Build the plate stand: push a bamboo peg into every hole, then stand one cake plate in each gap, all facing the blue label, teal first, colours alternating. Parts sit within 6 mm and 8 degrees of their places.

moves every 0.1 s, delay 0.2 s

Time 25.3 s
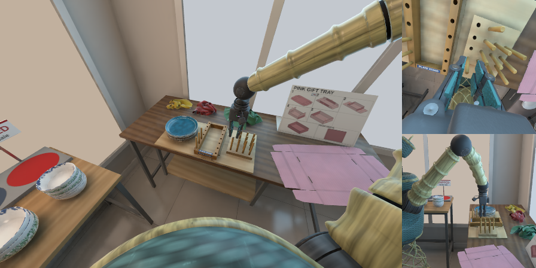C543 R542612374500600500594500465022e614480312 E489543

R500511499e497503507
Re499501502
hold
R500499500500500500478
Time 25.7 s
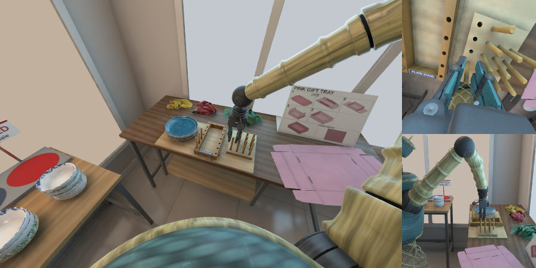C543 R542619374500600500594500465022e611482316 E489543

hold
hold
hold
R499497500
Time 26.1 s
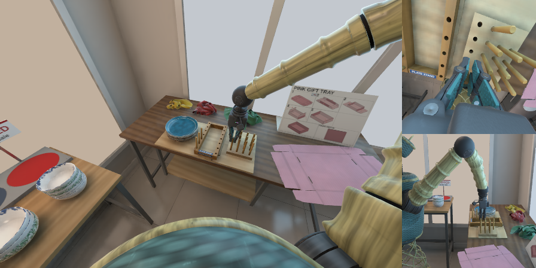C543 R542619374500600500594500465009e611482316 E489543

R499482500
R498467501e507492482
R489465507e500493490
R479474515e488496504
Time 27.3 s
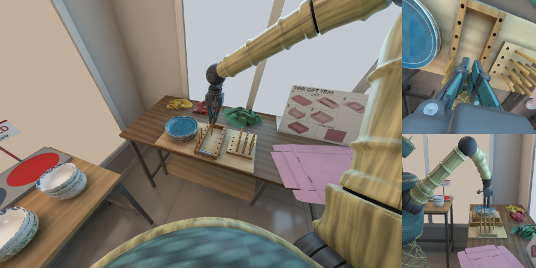C543 R514604396501600499594499465009e591481328 E489543

R487507510e488506510
Re497502502
hold
R499499499
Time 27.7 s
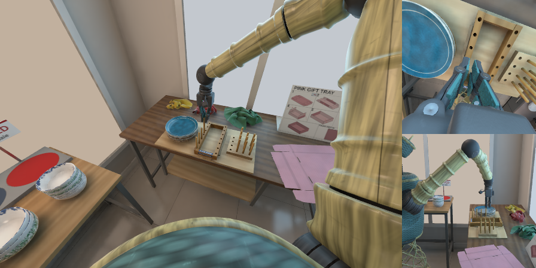C543 R506608402501600500594499465009e581485336 E489543

R499500500
R499503500
R499507499
R499510499
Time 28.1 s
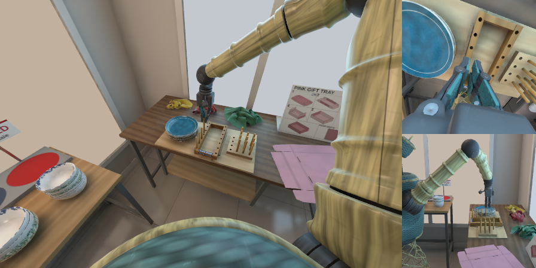C543 R506607402500600500594500465009e581485335 E489543

R500513499
R500516499e498507507
R500518500e497508508
R500514500e497505506
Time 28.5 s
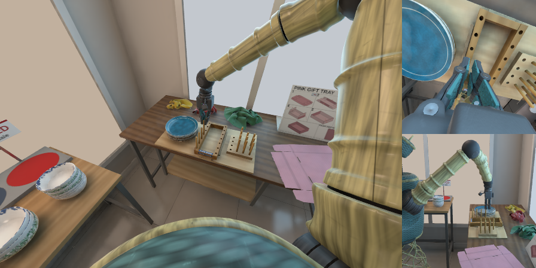C543 R505612402500600500594500465009e580486337 E489543

R500507500e498502503
R500502499e499501501
Re500501500
R500501500
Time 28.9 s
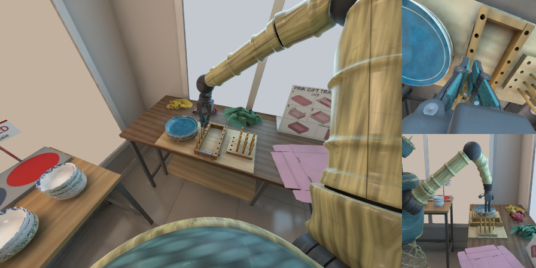C543 R506617402500600500594500465009e579489340 E489543

hold
R500501500500500500513
R500500500
R500496500
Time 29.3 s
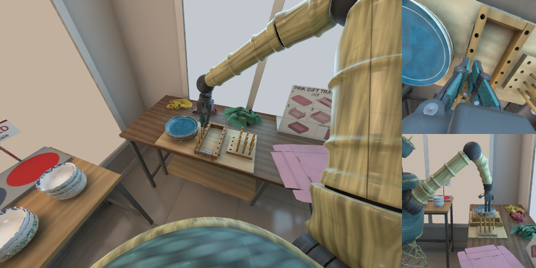C543 R506617402500600500594500465009e579489340 E489543

R499480500
R503467499e509488487
R519472497e522490485
R536486495e532495484
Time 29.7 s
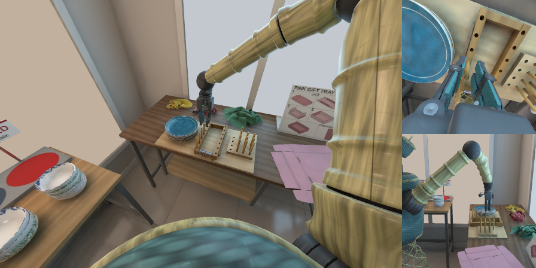C543 R506612402500600500594500465022e579487338 E489543

R547497495e537499484
R549501494e538501484
R549501494e537502483
R549502494500500499500e536504482
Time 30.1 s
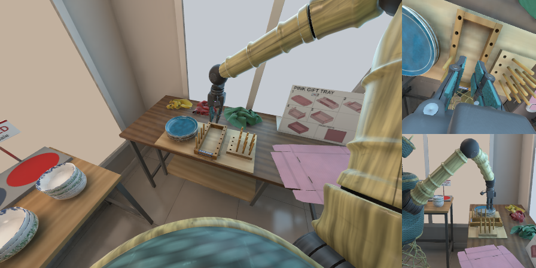C543 R522607400500600500594500465022e592484331 E489543

R549502494e536505481
R550502494e536505480
R550502494e535506480
R546502493e531507481
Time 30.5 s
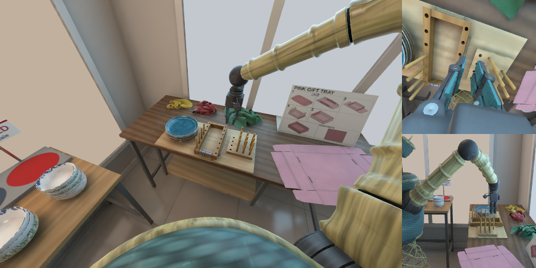C543 R544607397499600500594501465022e609486322 E489543

R528501496e518504488
R508500499e503501497
Re497499501
R498499500
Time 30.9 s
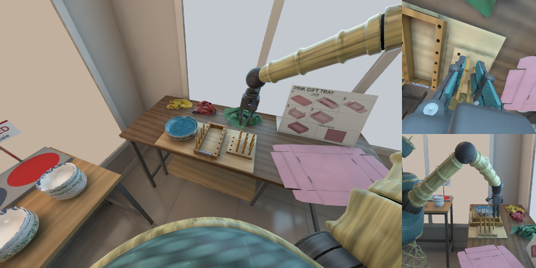C543 R559608395499600500594501465022e622489314 E489543

hold
hold
R500511500
R499522500
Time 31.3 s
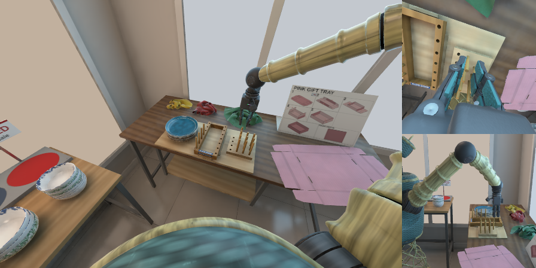C543 R559608395500600500594500465022e622489314 E489543

R500524500e497508512
R500520500e499508510
R500511499
hold
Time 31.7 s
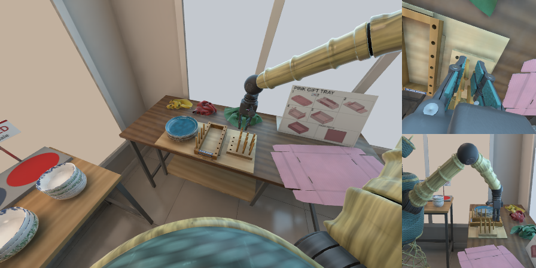C543 R559617395500600500594500465022e621491318 E489543

hold
R500500500500501500478
R500500500
hold
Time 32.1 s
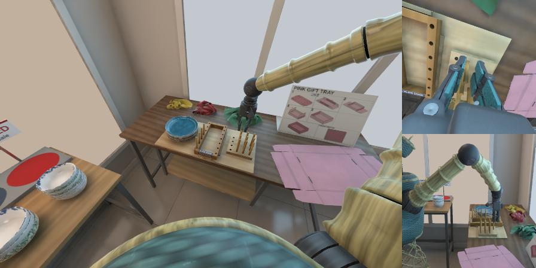C543 R559619395500600500594500465022e621492319 E489543

hold
R499497500
R499483500
R498469500e503491486
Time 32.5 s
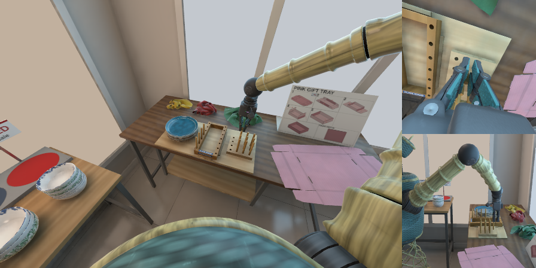C543 R559618395500600500593500464009e621492319 E489543

R489465502e498490491
R478472506e487491501
R466486511e475492513
R458496514e468496521
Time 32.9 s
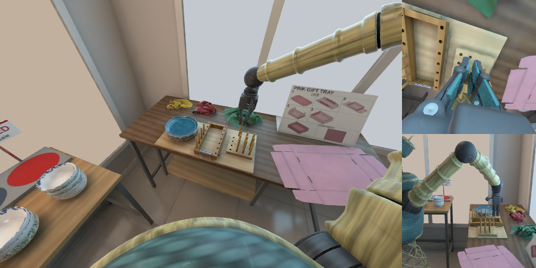C543 R556606396500600500593500464009e621488316 E489543

R455500515e465498524
R455501513e466500523
R455500513e466500521
R456500514e466502520
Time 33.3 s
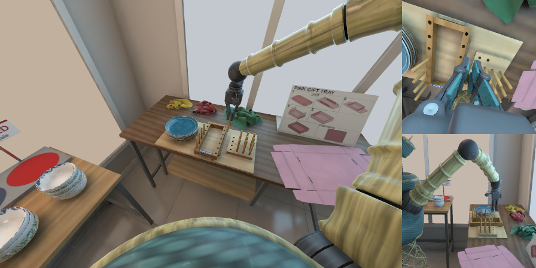C543 R538604402501600499593499464009e608486323 E489543

R455501514e466503520
R458503513e468504519
R465506511e472505516
R473509508e478507513
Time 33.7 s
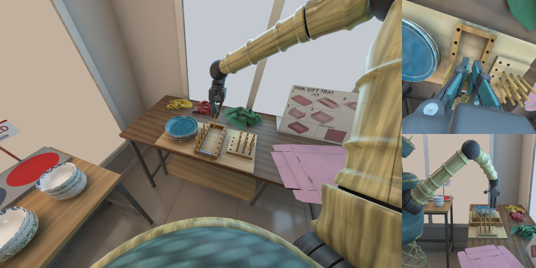C543 R519604408501600499593499464009e592486333 E489543

R486507504
hold
hold
hold
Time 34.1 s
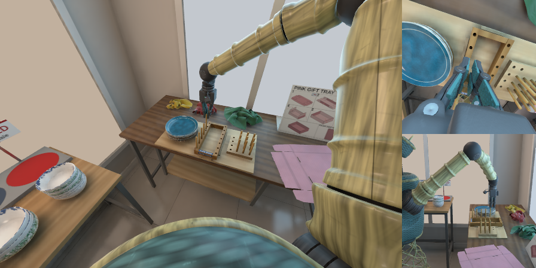C543 R509607411501600500593499464009e582488338 E489543

R499503499
R498507499
R499511499
R500513500
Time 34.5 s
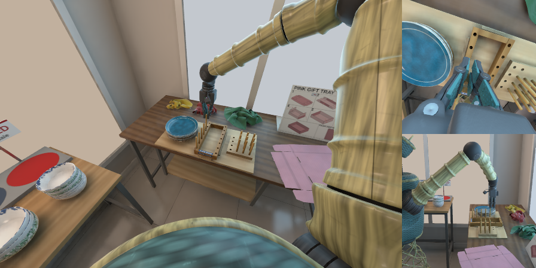C543 R509608411500600500593500464009e582489339 E489543

R500516500
R500517500
R500513500
R500507499
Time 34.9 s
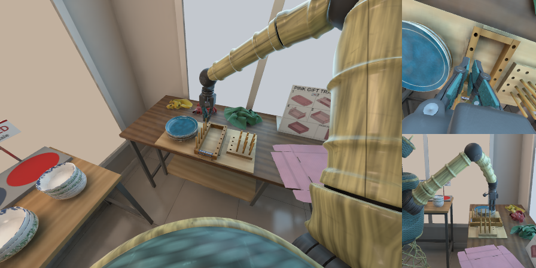C543 R509615411500600500593500464009e580490341 E489543

R500503499e502503502
hold
R500501500
hold
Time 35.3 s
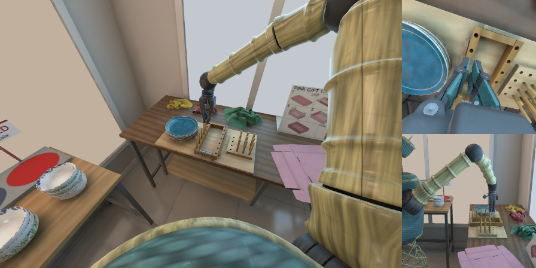C543 R509617411500600500593500464009e580492342 E489543

R500501500500499500513
R500500500
R500496500
R500481500
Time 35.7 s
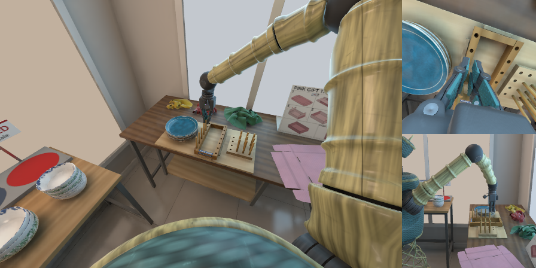C543 R509617411500600500594500465015e580492342 E489543

R503468498
R516472491e519487483
R531485484e531490481
R541496480e535493479
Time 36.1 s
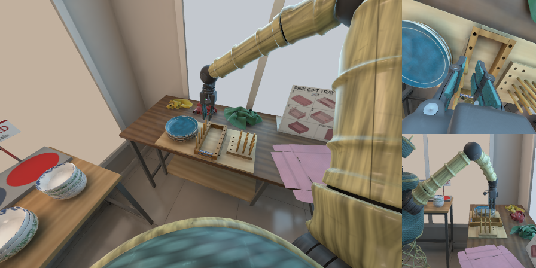C543 R511608410500600500594500465022e582489339 E489543

R543500479e536495478
R542501478e536497478
R543502478e536497477
R544502478e536498476
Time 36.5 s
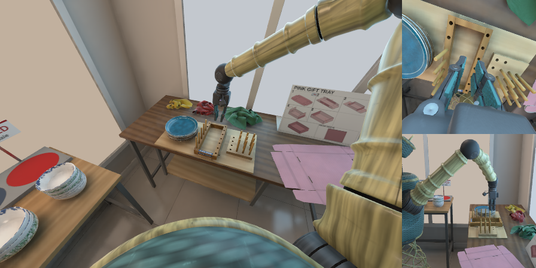C543 R528606402500600500594501465022e596485330 E489543

R544502478e535500475
R544502477e535502473
R540501479e532503474
R525501488e518502484
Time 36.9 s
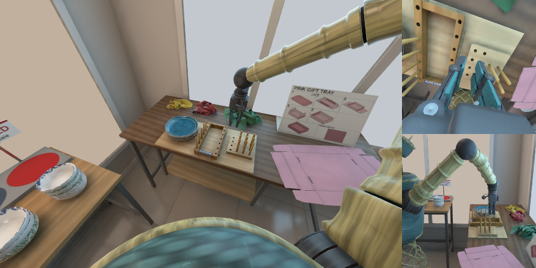C543 R548608392499600500594501465022e613485318 E489543

Re504500496
R499500500
hold
hold
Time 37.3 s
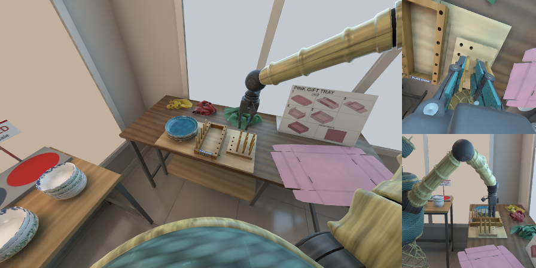C543 R556608387499600500594501465022e623486311 E489543

R500500500
R499507500
R500517500e497505509
R500523500e497507512
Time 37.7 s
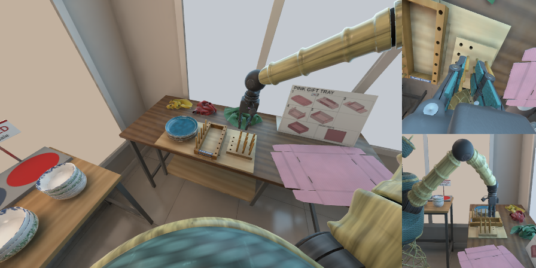C543 R556608387500600500594500465022e622485311 E489543

R500523500e496507512
R500516499e497505508
R500506499e499502503
Re500500500
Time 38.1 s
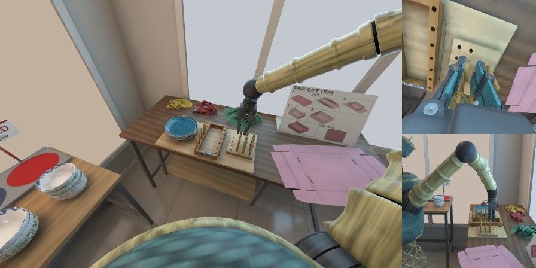C543 R556618387500600499594500465022e620488316 E489543

R499499500
R499499500500501500478
hold
hold
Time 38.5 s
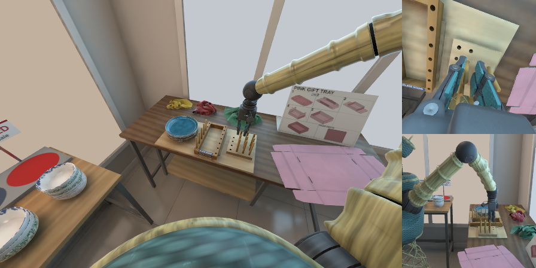C543 R556619387500600500594500465022e620488316 E489543

R500500500
hold
hold
R500490500e503498495
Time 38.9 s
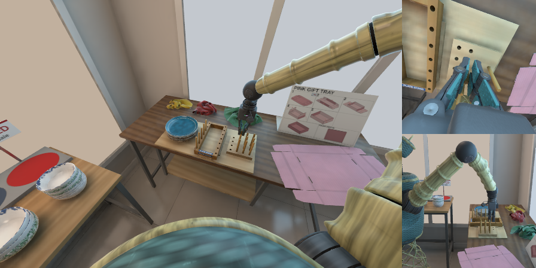C543 R556619387500600500593500464009e620488316 E489543

R499474500e505493487
R494466503e501491488
R485469510e492492498
R475480519e480494512
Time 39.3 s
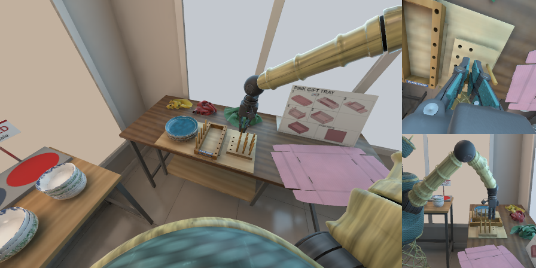C543 R556611388500600500593500464009e621487313 E489543

R466492526e471498524
R461499528e466502529
R461500528e466504528
R461500528e467506527
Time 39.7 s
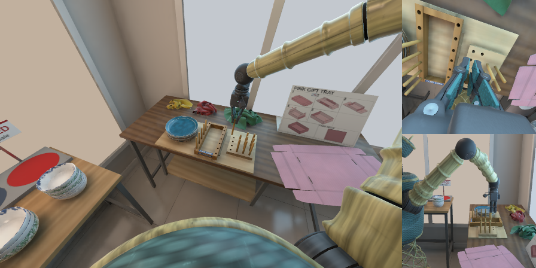C543 R544604397501600499593499464009e613484318 E489543

R462501529e467507526
R462502529e466508525
R462502528e467509524
R466504525e470511522
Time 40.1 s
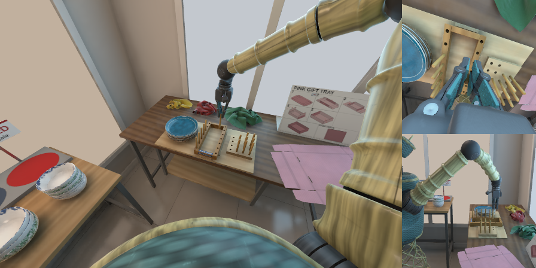C543 R527604410501600499593499464009e597487331 E489543

R472508520e475511518
R482508513e483508512
R493504506e493504505
R499500501e500501501
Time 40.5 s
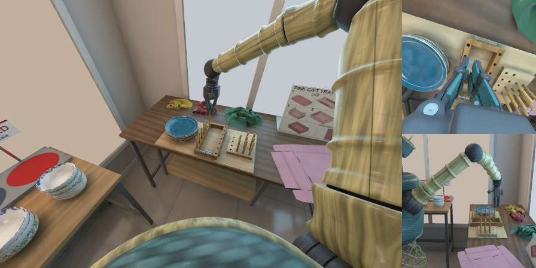C543 R514607420500600499593499464009e584491340 E489543

Re501500500
hold
hold
hold
